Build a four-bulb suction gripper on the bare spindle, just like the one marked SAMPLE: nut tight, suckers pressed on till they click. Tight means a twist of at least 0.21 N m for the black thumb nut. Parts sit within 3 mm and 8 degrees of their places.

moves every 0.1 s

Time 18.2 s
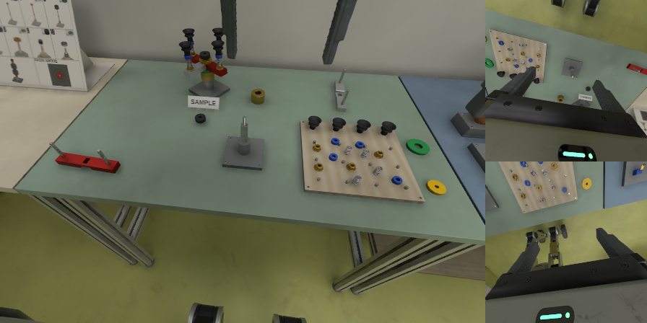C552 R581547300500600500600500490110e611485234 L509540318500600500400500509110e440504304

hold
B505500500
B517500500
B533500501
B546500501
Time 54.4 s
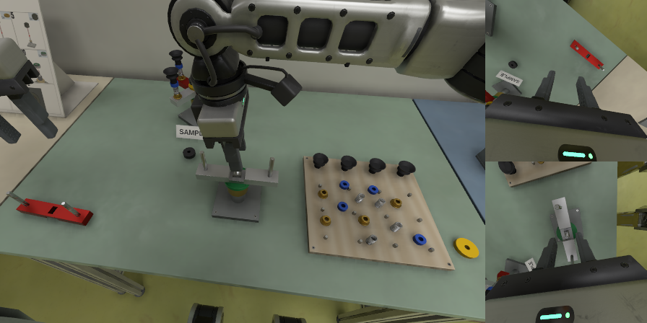C551 R499571312514599498488500401037e562521300 L419561310500600500404500473042e373523259

R533468493500500501500e535476492 L490535492500462500500
R546478490500500502500e550478486 L490535492500462499500
R551482489500500503500e554482481 L489535491500463499500
R551484488500500503500e553490478 L487534490500463500500
R551486489500500502500 L487534490500462500500
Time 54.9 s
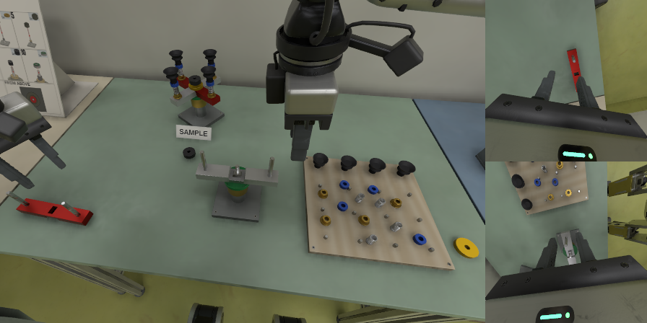C551 R521561307510600499488500401037e586510292 L414578306500600500438500421042e371527248

R552486489500500502500 L487531490500464500500
R553487489500500502500 L486526489500469500500
R552487489500500502500 L489518491500478500500
R552488489500500502500
R552489489 L499502500500498500500
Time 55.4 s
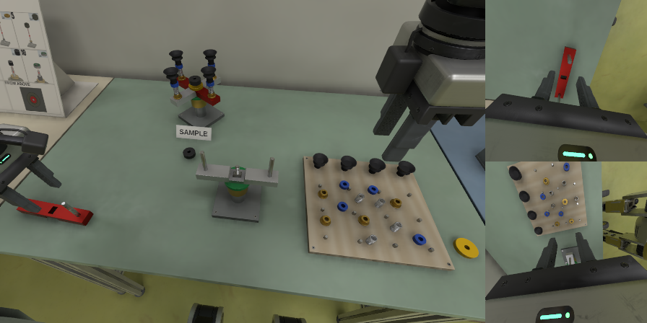C551 R551553300505600500488500401037e611512274 L408590302501600500481500402042e371528240

R553490489500500501500
R553490489500500502500
R553492489500500502500
R549496490500500502500
R541502492
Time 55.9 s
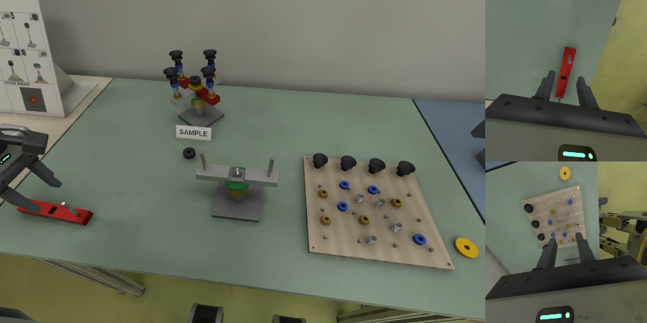C551 R578549295500600500488500401037e626518249 L408590302501600500480500402042e371528241

R527504494
R512503497499500500500
L500500500
R500500500500500500500
hold
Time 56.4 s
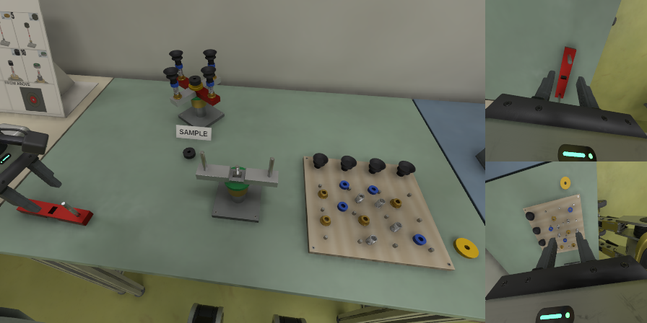C551 R583550293500600500488500401037e628520243 L408590302501600500480500402042e371528240

hold
L497512500
L495524500
L497530500
L499531500
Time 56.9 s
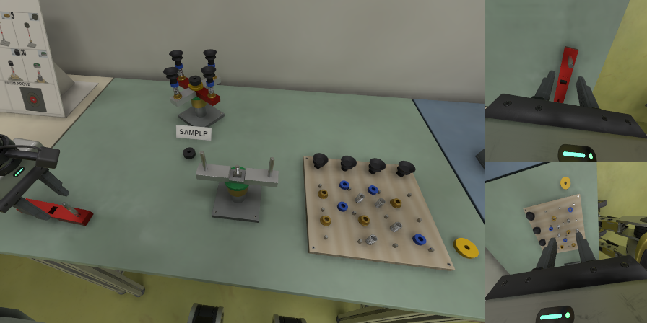C551 R583550293500600500488500401037e628520242 L407600302501600500480500402042e371528241

L500530500
L500526500
L500517500
L500508500
hold
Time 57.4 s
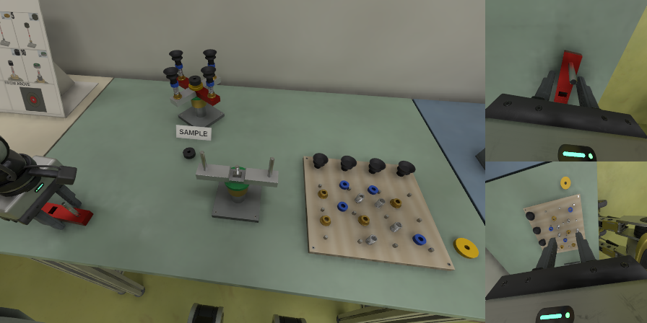C551 R583550293500600500488500401037e628520242 L407610302500600500480500402042e371528245

hold
L500500500500500500460
L500500500500499500460
L500500500500499500466
hold
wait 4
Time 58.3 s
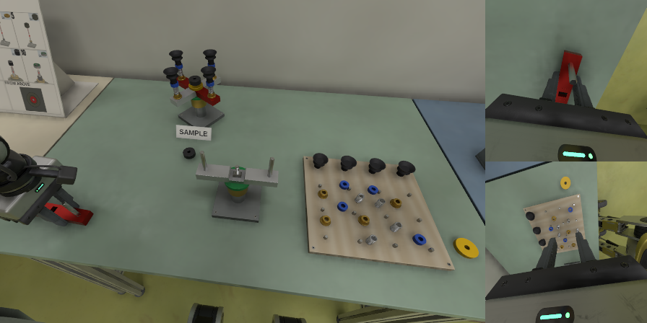C551 R583550293500600500488500401037e628520243 L407610302500600500481500402027e371528245

L507488501500505500500
L516476501500510500500
L528467501501515501500
L537465501501519501500
L541466501500522500500
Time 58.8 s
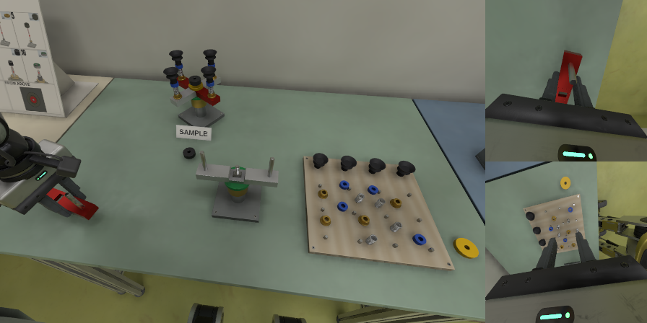C551 R583550293500600500488500401037e628520243 L418598302500600501461501408027e371528249

L543468501499522500500
Re499500500 L545470501499522500500e510493540
L546472501500522500500e514489544
L546473502500522500500e519486547
L547474501500521500500e522485547
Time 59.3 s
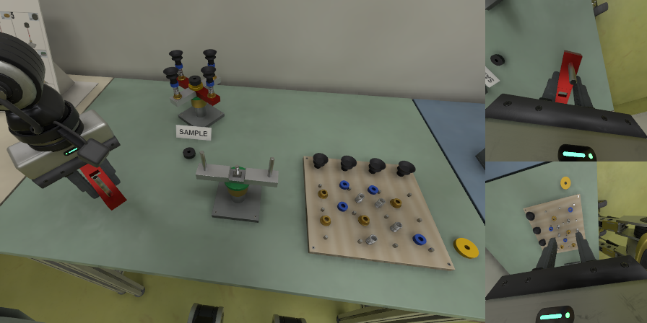C551 R583550293500600500488500401037e628520243 L442582303500600500428500431027e377524270

L548476502500521500500e529483548
L549478502500522500500e532483546
Re500497499 L550479502500522499500e538483543
L550481501500521499500e542483539
R500500500 L551483501500521500500
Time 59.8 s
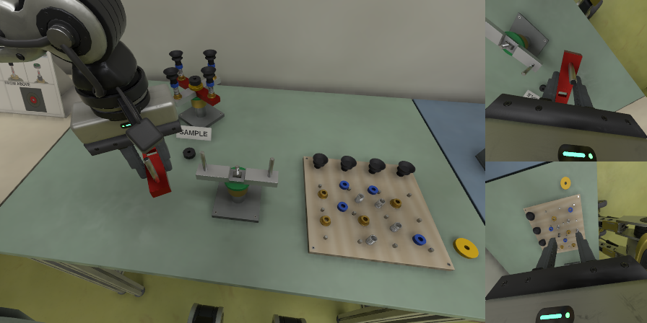C551 R583550293500600500488500401037e628519242 L465571303500600500408500461027e396514294

L552487501500522500500
L553494502501522499500
L550503501501521499500
L539516501500520499500
L526526501500517500500e527512512
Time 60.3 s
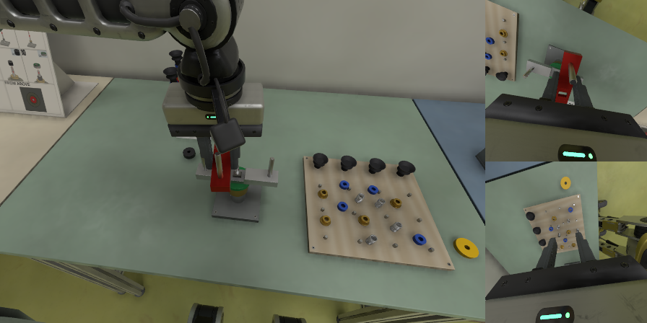C551 R583550293500600500488500401037e628519242 L494570304500600500400500504027e422513309

L512523501500510500500e513509506
L504513501
L500505501
hold
hold
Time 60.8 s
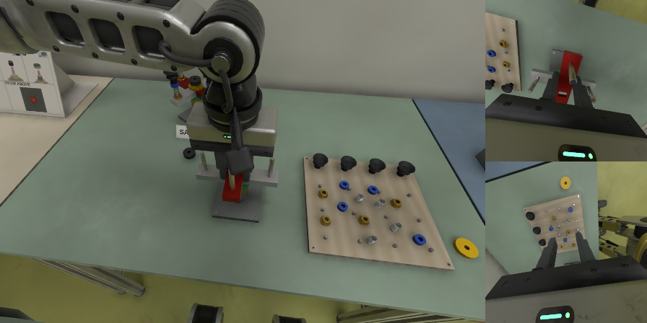C551 R583550293500600500488500401037e628519242 L497577304500600500401500512027e425516310

hold
L499501500
L498503500
L499506500501501500500
L500508500
L500512500500500500500
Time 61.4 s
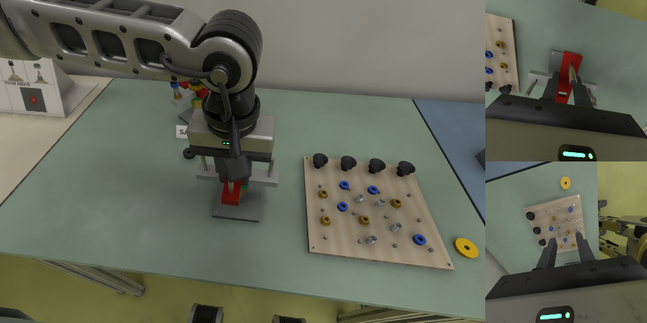C551 R583550293500600500488500401037e628519242 L497580304500600500401500513027e425517310

L500514500
L500513500
L500510500
L500508500
L500508500
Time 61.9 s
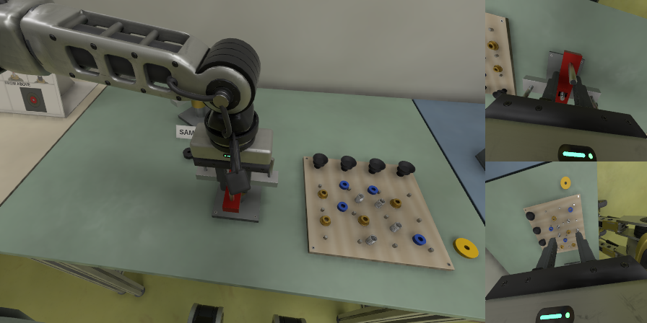C551 R583550293500600500488500401037e628519242 L497586304500600500401500513027e425521311

L500507500
L500504500
L500501500
L500500500
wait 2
L500501500500500500515
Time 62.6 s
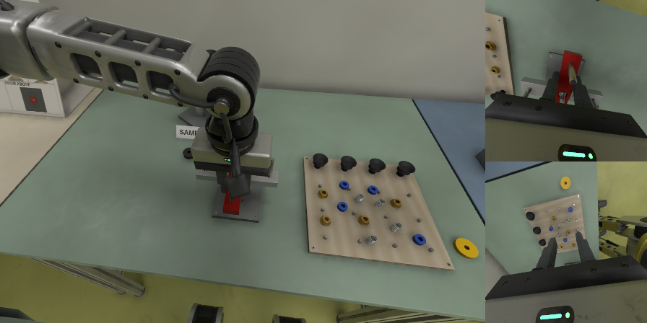C551 R583550293500600500488500401037e628519242 L497588304500600500401500513028e426522311

L500501500500500500510
L500500500
hold
R503506499500500500515 L500491500
R509517497 L500476500
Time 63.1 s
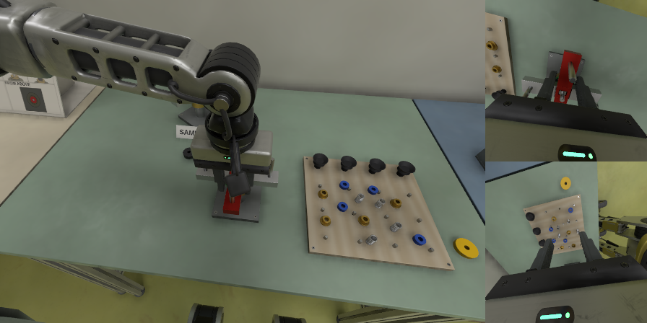C551 R584552293500600500488500401052e628520242 L497585304500600500401500513037e426521311

R516528495 L499462500
R521536493 L497452500
R523541492 L487453501e485475491
R523542492 L470461503e471481485
R523542492 L456470505e458489479
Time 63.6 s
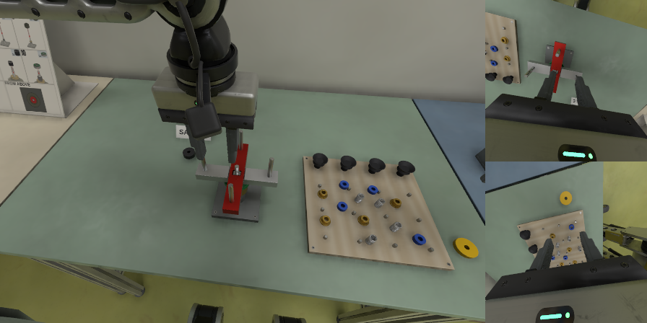C551 R595572289500600500488500401052e630525228 L488563305500600500401500513037e418510307

R523542492 L451476506
R523542492 L449481506
R522542493 L448484505
R520540493 L447486506
R517535494 L446487506
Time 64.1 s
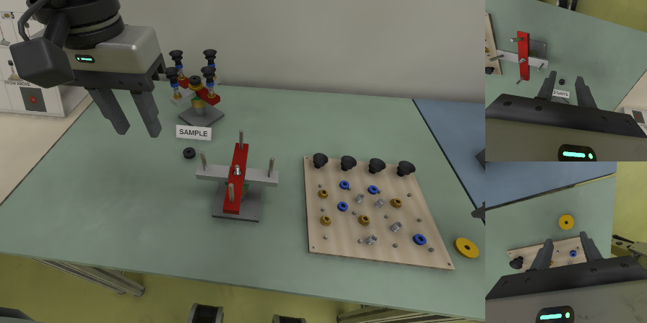C551 R607595285500600500488500401052e630527219 L461553308501600500401501513037e394511291

R512525496 L446488506e466509463
R506512498 L446490506e470508462
L445492507
L445494507
L449499506
